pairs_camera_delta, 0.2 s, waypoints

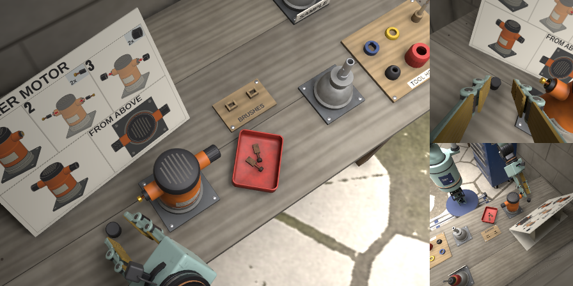R -175 179 970, -51 -25 82, 58 -80 12, 49. Base. Camera 1059, 4 -35 -94

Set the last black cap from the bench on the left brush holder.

position x=-16 y=+0 z=+11 rotation rx=-6.1 ry=-4.3 rz=+10.4 | base forward=+0 left=+0 turn_left=+0.0
